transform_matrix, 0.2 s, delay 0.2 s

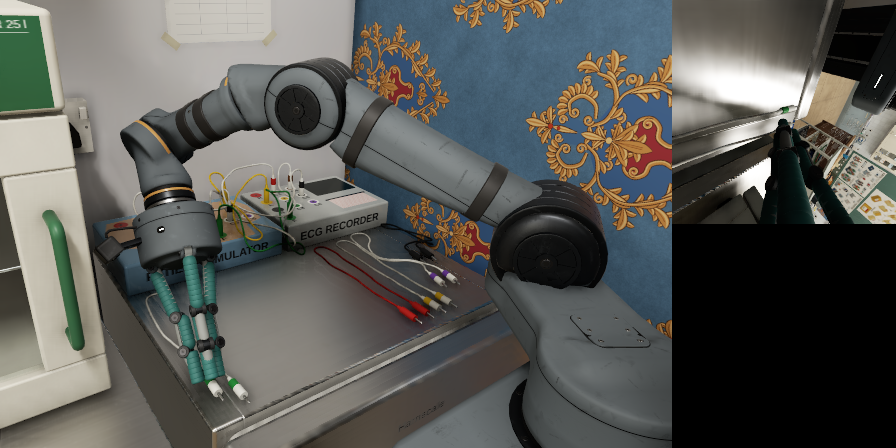R 417 203 31, -65 9 -76, -50 -80 33, 13. Camera -55 392 451, 72 -56 -41, -60 -80 5
matrix: 0.572 -0.502 -0.649 0.417 -0.594 -0.799 0.094 0.203 -0.565 0.332 -0.755 0.031; gripper: 0.013

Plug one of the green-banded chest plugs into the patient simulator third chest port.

matrix: 0.685 -0.591 -0.426 0.471 -0.633 -0.772 0.052 0.182 -0.359 0.234 -0.903 0.092; gripper: 0.000
